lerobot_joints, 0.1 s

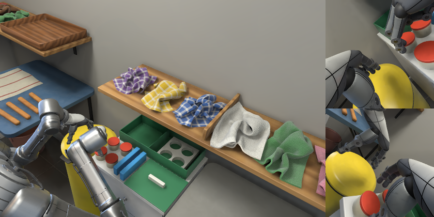R joints 31 37 -48 140 29 -77 23, 491 -39 812, 21 8 -97, 54 82 19, 71, tips 12 8 134, 26 95 136, 6 94 136, -11 43 71. L joints 16 0 -35 133 -16 -115 31, 478 90 788, 0 0 -100, -100 0 0, 104, tips 9 10 133, 25 -112 135, 6 -113 135, -11 -113 131. Torso joints 599. Base. Camera 57 -743 1637, 62 51 -60, 68 -73 7
{"right_j1.pos": 31.1, "right_j2.pos": 37.3, "right_j3.pos": -48.1, "right_j4.pos": 140.1, "right_j5.pos": 28.9, "right_j6.pos": -76.6, "right_j7.pos": 22.9, "right_grip.pos": 68, "right_thumb_x.pos": 11.5, "right_thumb_y.pos": 7.7, "right_thumb_z.pos": 134.2, "right_index_x.pos": 25.6, "right_index_y.pos": 94.9, "right_index_z.pos": 135.6, "right_middle_x.pos": 6.4, "right_middle_y.pos": 94.4, "right_middle_z.pos": 135.8, "right_ring_x.pos": -10.7, "right_ring_y.pos": 43.2, "right_ring_z.pos": 71.4, "left_j1.pos": 15.6, "left_j2.pos": 0.2, "left_j3.pos": -35.0, "left_j4.pos": 133.2, "left_j5.pos": -15.7, "left_j6.pos": -115.2, "left_j7.pos": 30.5, "left_grip.pos": 100, "left_thumb_x.pos": 8.8, "left_thumb_y.pos": 10.0, "left_thumb_z.pos": 133.1, "left_index_x.pos": 24.9, "left_index_y.pos": -112.4, "left_index_z.pos": 134.9, "left_middle_x.pos": 6.5, "left_middle_y.pos": -112.6, "left_middle_z.pos": 135.3, "left_ring_x.pos": -11.4, "left_ring_y.pos": -113.3, "left_ring_z.pos": 131.3, "t1.pos": 599.3, "forward.pos": 0.0, "left.pos": 0.0, "turn_left.pos": 0.0}

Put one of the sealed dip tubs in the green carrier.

{"right_j1.pos": 28.1, "right_j2.pos": 38.4, "right_j3.pos": -47.5, "right_j4.pos": 138.3, "right_j5.pos": 30.0, "right_j6.pos": -70.2, "right_j7.pos": 19.6, "right_grip.pos": 68, "right_thumb_x.pos": 11.3, "right_thumb_y.pos": 7.4, "right_thumb_z.pos": 134.0, "right_index_x.pos": 25.6, "right_index_y.pos": 94.7, "right_index_z.pos": 135.6, "right_middle_x.pos": 6.4, "right_middle_y.pos": 93.6, "right_middle_z.pos": 135.2, "right_ring_x.pos": -10.0, "right_ring_y.pos": 43.3, "right_ring_z.pos": 71.5, "left_j1.pos": 15.6, "left_j2.pos": 0.3, "left_j3.pos": -35.0, "left_j4.pos": 133.1, "left_j5.pos": -15.7, "left_j6.pos": -115.1, "left_j7.pos": 30.5, "left_grip.pos": 100, "left_thumb_x.pos": 8.8, "left_thumb_y.pos": 10.0, "left_thumb_z.pos": 133.1, "left_index_x.pos": 24.9, "left_index_y.pos": -112.4, "left_index_z.pos": 134.9, "left_middle_x.pos": 6.5, "left_middle_y.pos": -112.6, "left_middle_z.pos": 135.3, "left_ring_x.pos": -11.4, "left_ring_y.pos": -113.3, "left_ring_z.pos": 131.3, "t1.pos": 599.4, "forward.pos": 0.0, "left.pos": 0.0, "turn_left.pos": 0.0}
